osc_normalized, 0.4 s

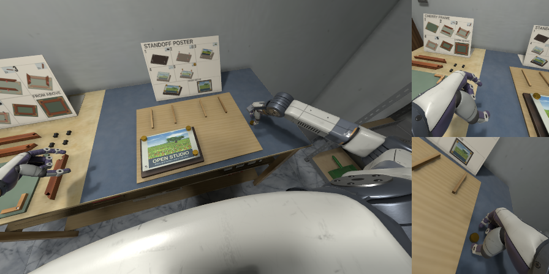R 521 -385 34, 0 0 -100, 99 -16 0, 27, tips 15 18 125, 15 76 126, 6 44 74, -10 40 66, -21 39 60. L 428 401 150, 28 -58 -77, -90 -44 0, 38, tips 11 -9 124, 21 -88 125, 5 -36 72, -9 -34 63, -20 -35 59. Base. Head -15 56. Camera 119 -18 584, 54 -14 -83, -26 -97 0

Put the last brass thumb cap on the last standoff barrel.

[-0.014, -0.011, -0.081, 0.000, 0.000, 0.000, 0.65, 0.000, 0.047, 0.000, 0.003, -0.062, 0.000, 0.000, 0.000, 0.000, 0.000, 0.000, 0.000, 0.000, 0.000, 0.000, 0.000, 0.000, 0.000, 0.000, 0.000, 0.000, 0.22, 0.000, 0.000, 0.000, 0.000, 0.000, 0.000, 0.000, 0.000, 0.000, 0.000, 0.000, 0.000, 0.000, 0.000, 0.000, 0.000, 0.000, 0.000, 0.000, 0.000]
